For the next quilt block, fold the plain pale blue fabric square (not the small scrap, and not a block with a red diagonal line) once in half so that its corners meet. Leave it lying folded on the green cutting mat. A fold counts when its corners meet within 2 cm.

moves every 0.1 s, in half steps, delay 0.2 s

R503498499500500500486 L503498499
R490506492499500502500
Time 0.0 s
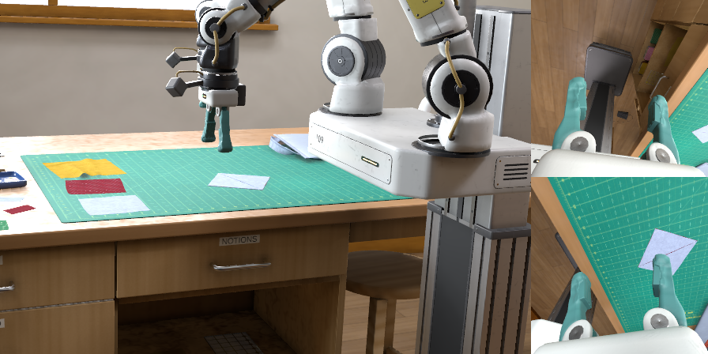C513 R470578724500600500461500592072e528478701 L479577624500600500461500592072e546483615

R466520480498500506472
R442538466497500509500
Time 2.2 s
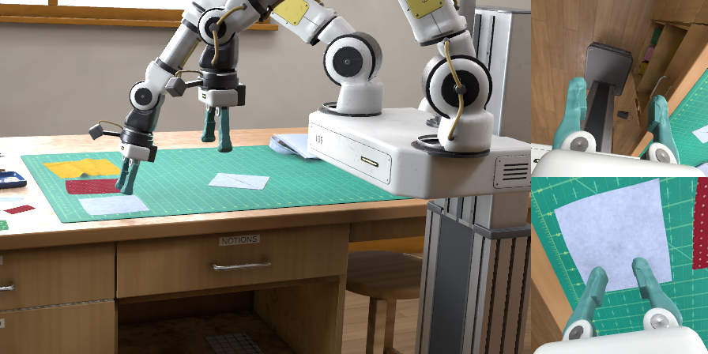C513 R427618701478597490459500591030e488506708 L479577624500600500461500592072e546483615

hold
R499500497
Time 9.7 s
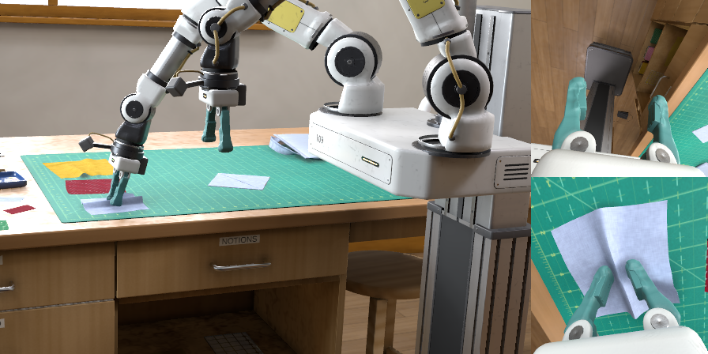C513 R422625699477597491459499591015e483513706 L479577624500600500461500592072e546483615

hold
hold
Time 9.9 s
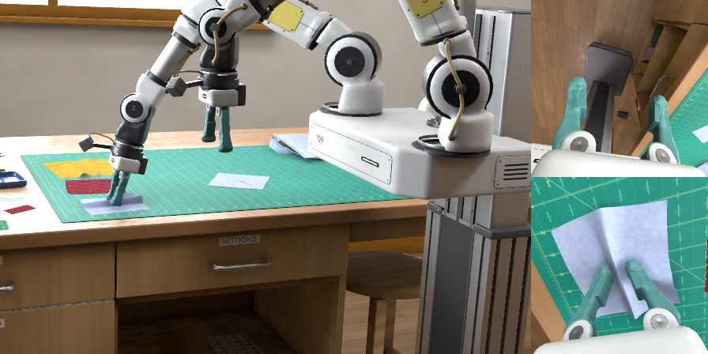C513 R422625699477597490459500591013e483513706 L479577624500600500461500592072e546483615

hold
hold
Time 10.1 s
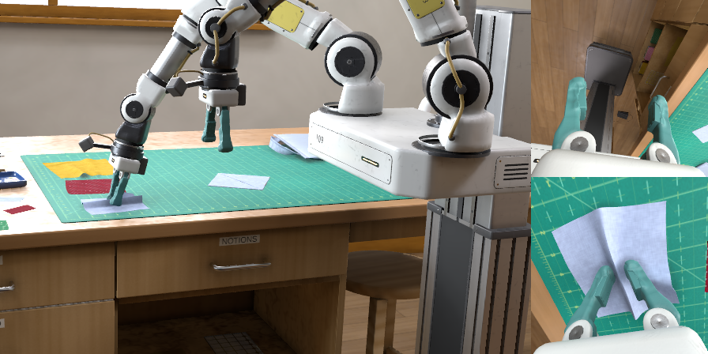C513 R422625699477597490459500591012e483513706 L479577624500600500461500592072e546483615

hold
hold
R502502501
hold
hold
R503504499
hold
hold
R503502499
hold
hold
R503504499
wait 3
R503502499
hold
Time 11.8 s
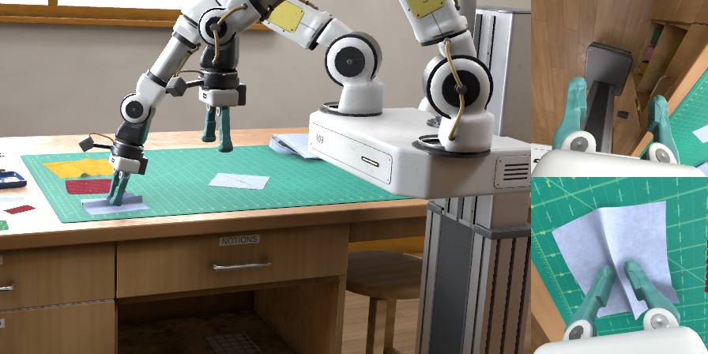C513 R422625699477597490459499591012e483513706 L479577624500600500461500592072e546483615

hold
R503504499
hold
hold
R502502501
hold
R503504499
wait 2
R503502499
hold
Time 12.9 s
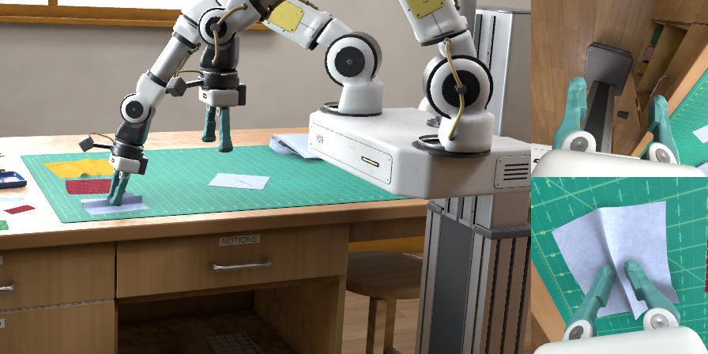C513 R422625699477597490459499591012e483513706 L479577624500600500461500592072e546483615

hold
R503504499
hold
hold
R502502501
hold
hold
R503504499
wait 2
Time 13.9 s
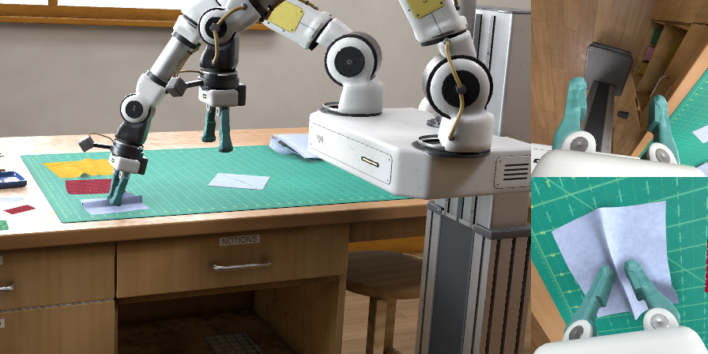C513 R422625699477597490459499591012e483513706 L479577624500600500461500592072e546483615

R503502499
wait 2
R503504499
R502504501500502500494
R503502499500502500494
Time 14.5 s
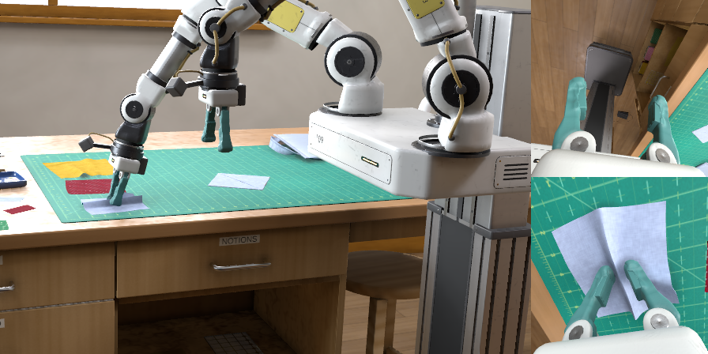C513 R422625699477597490459499591012e483513706 L479577624500600500461500592072e546483615

R503502499500500500494
R503504499
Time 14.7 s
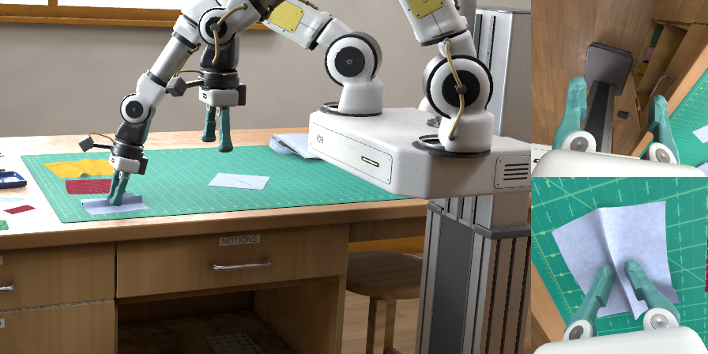C513 R422625699477597490460500592012e483513706 L479577624500600500461500592072e546483615

hold
R504502501500500500495
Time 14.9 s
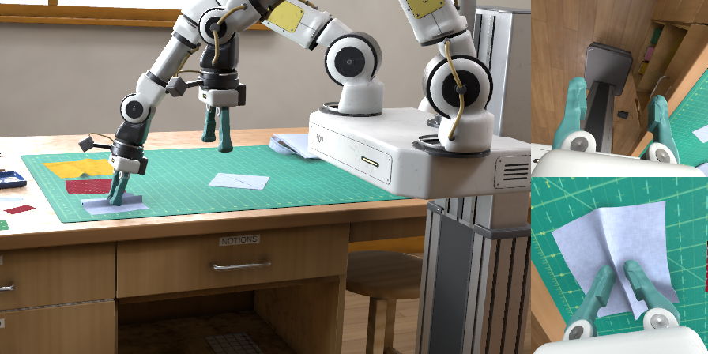C513 R422625698478597490460500592005e483513706 L479577624500600500461500592072e546483615

hold
hold
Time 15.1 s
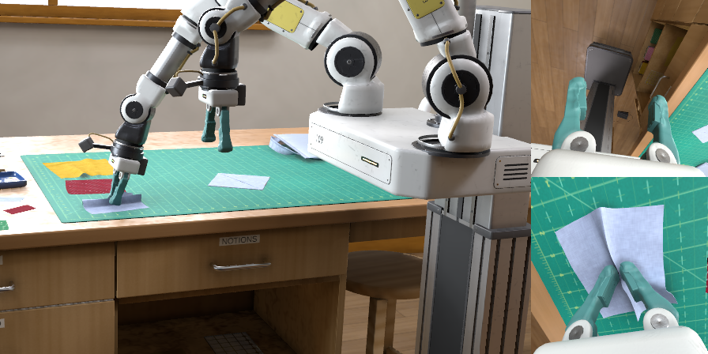C513 R422625698477597490460500591003e483513706 L479577624500600500461500592072e546483615

R503502499
hold
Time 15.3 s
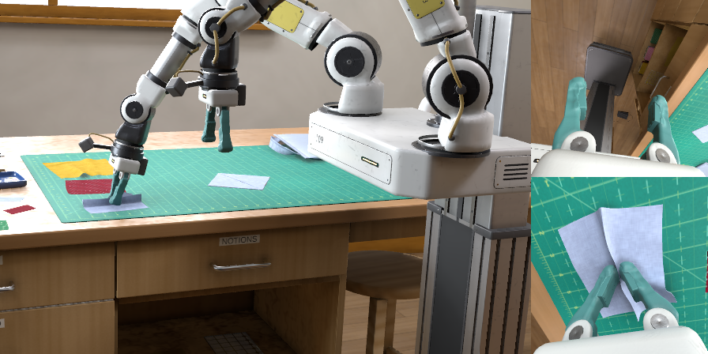C513 R422625699477597490460500591002e483513706 L479577624500600500461500592072e546483615

hold
hold
hold
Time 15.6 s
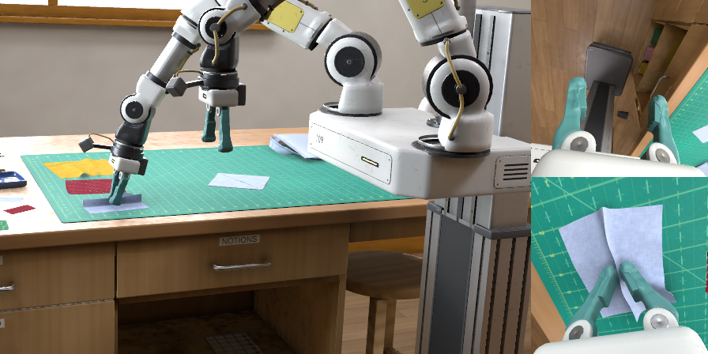C513 R422625699477597490460500591002e483513706 L479577624500600500461500592072e546483615

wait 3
R502490501
R501482503
R497464509506500502500
R496450518511500504500
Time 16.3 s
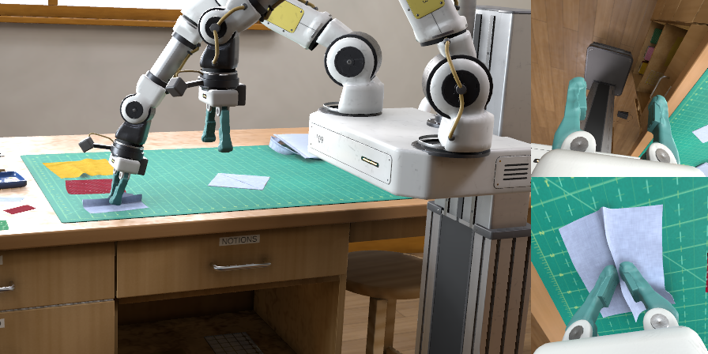C513 R422625699478597490460500591002e483513706 L479577624500600500461500592072e546483615

R494442525520500509500
R489442532530500512500
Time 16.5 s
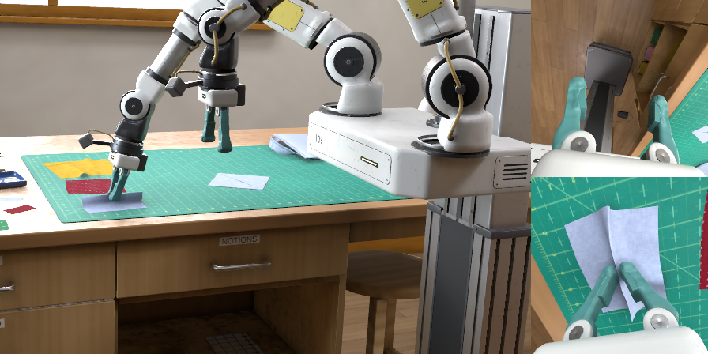C513 R422622700477597491460499591002e484511706 L479577624500600500461500592072e546483615

R487452532534500513500
R487462527534500513500
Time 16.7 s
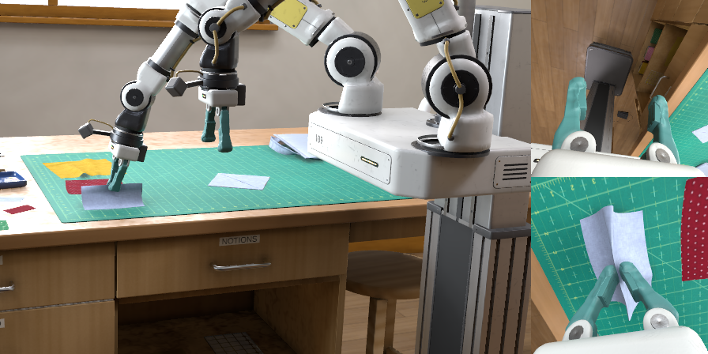C513 R421617702475597497460493591002e486507703 L479577624500600500461500592072e546483615

R493478521530500512500
R496488513524500510500
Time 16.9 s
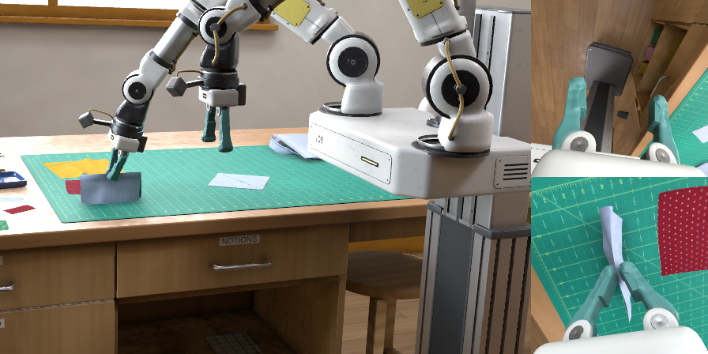C513 R420612705471595507460481590002e487504697 L479577624500600500461500592072e546483615

R500496506515500507500
hold
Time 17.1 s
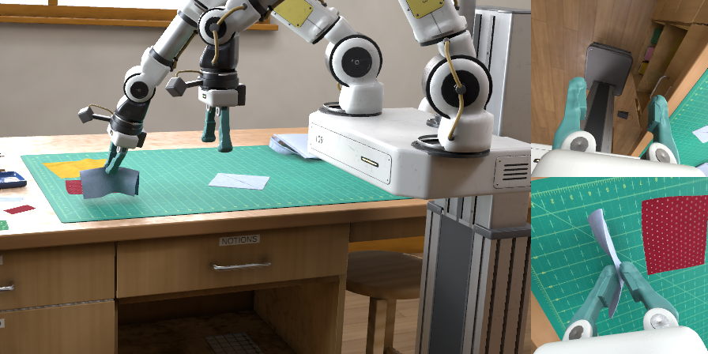C513 R418610707467593516461471587002e488503691 L479577624500600500461500592072e546483615

R502498501
hold
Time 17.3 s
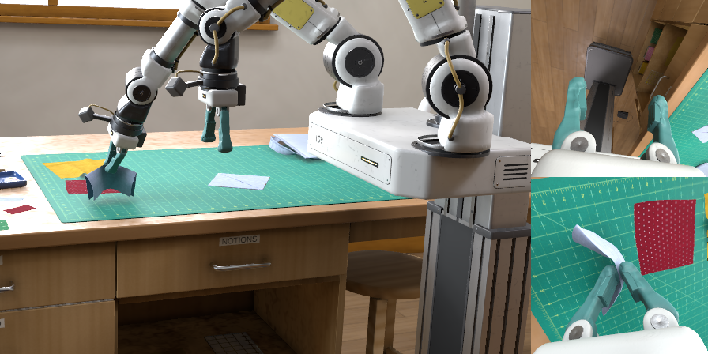C513 R418609708464591521462465586002e488503687 L479577624500600500461500592072e546483615

hold
hold
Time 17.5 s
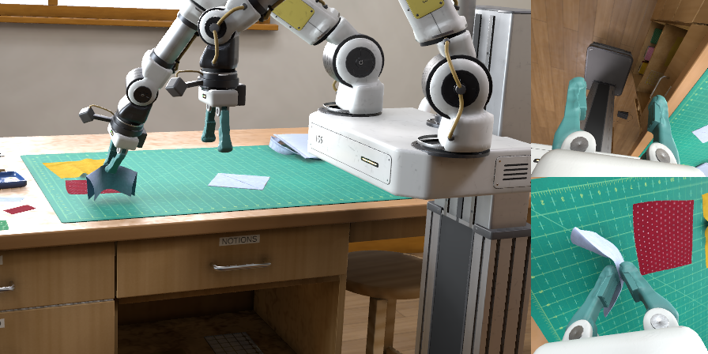C513 R418609708464591522462464585002e488503686 L479577624500600500461500592072e546483615

hold
hold
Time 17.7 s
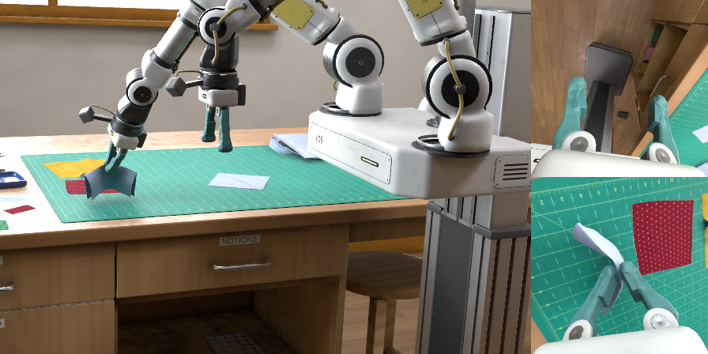C513 R418609708464591522462464585002e488503686 L479577624500600500461500592072e546483615

R504502495
R506508489498500499500
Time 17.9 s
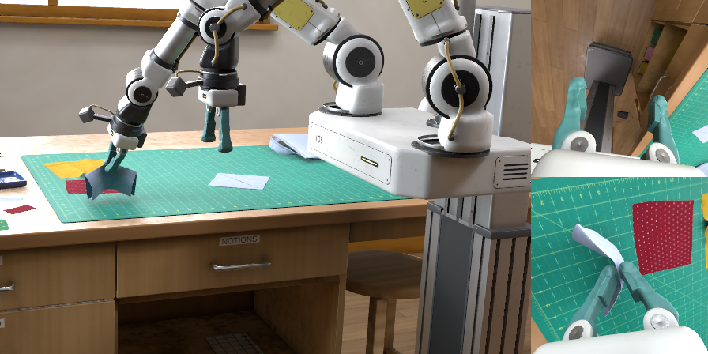C513 R418609708464591522462464585002e488504686 L479577624500600500461500592072e546483615

R510516478
R515522469
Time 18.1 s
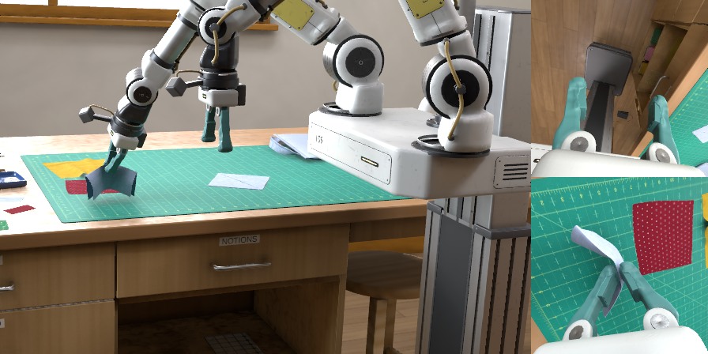C513 R418609708464591522462464585002e488504686 L479577624500600500461500592072e546483615

R519524462
R520524460503500503500
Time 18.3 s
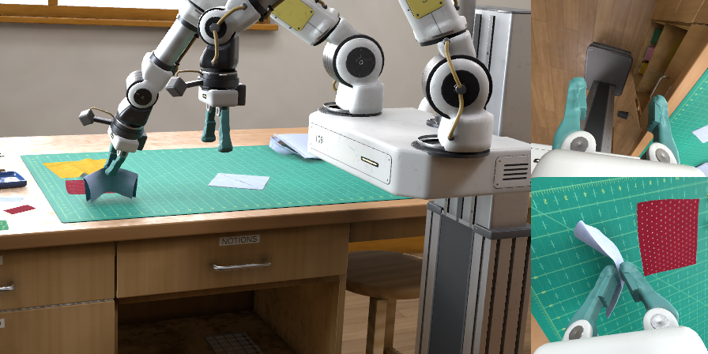C513 R419611707464591521462465586002e488504685 L479577624500600500461500592072e546483615

R513514473
hold
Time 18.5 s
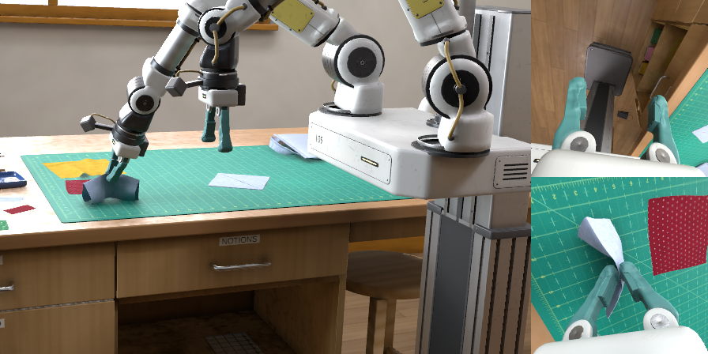C513 R420614703464591521462465586002e488505682 L479577624500600500461500592072e546483615

hold
R504498499
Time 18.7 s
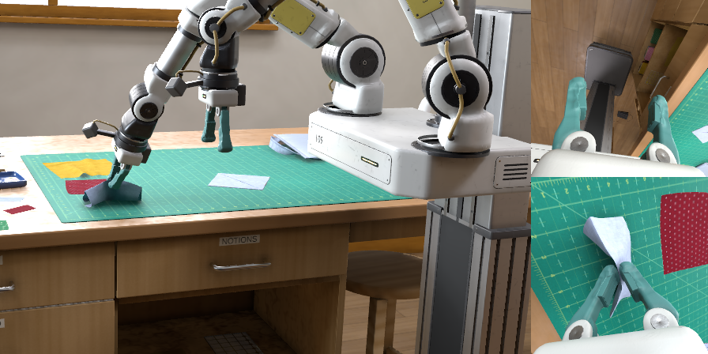C513 R421616700463590522462464585002e488507678 L479577624500600500461500592072e546483615

hold
R503498499
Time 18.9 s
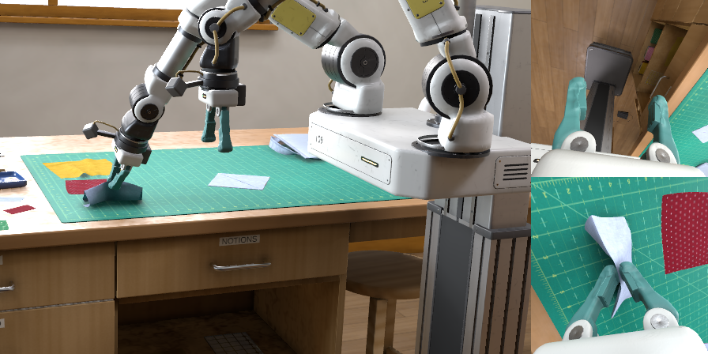C513 R422616700463590522462464585002e488507678 L479577624500600500461500592072e546483615

hold
hold
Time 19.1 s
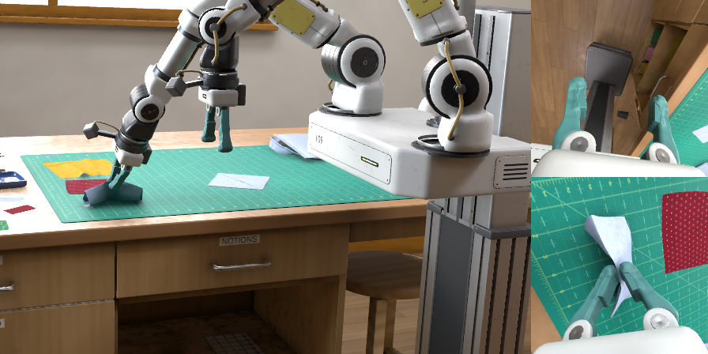C513 R422616700463590522462464585002e488507678 L479577624500600500461500592072e546483615

R510508482502502501500
R517520468506502502500
R520524460508500503500
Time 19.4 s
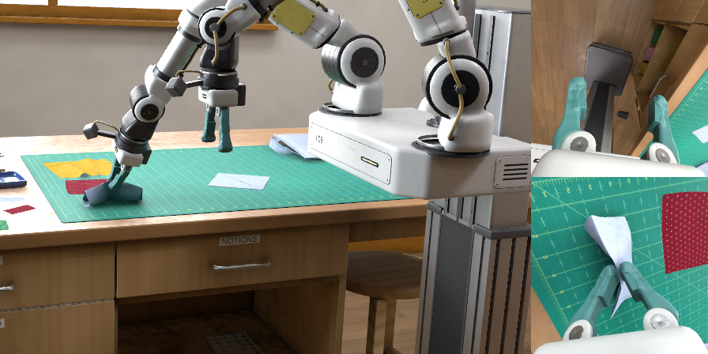C513 R422616700463590522462464585002e488507678 L479577624500600500461500592072e546483615

R517522461508500503500
R515520467
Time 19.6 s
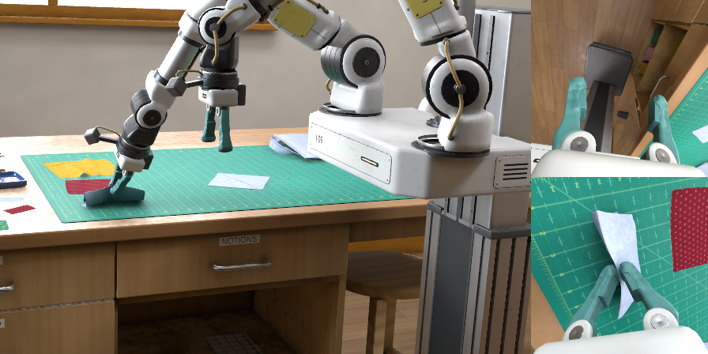C513 R423619696463590524463462585002e488508673 L479577624500600500461500592072e546483615

R513518475
R509510486
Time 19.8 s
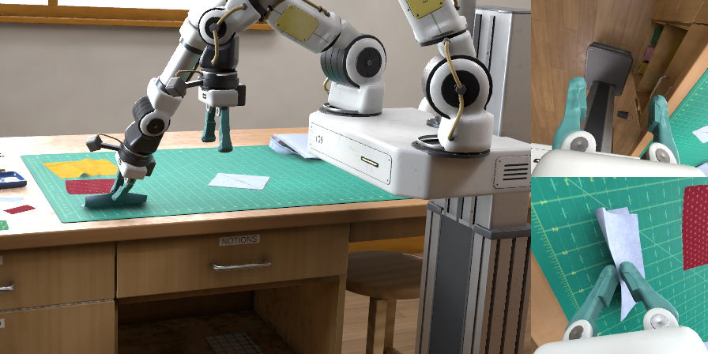C513 R425621692462589526463460584002e489511668 L479577624500600500461500592072e546483615

hold
hold
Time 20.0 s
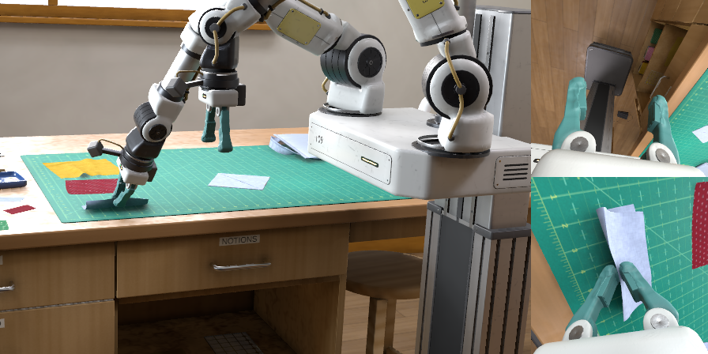C513 R426623690462589527464459584002e490513665 L479577624500600500461500592072e546483615

hold
hold
hold
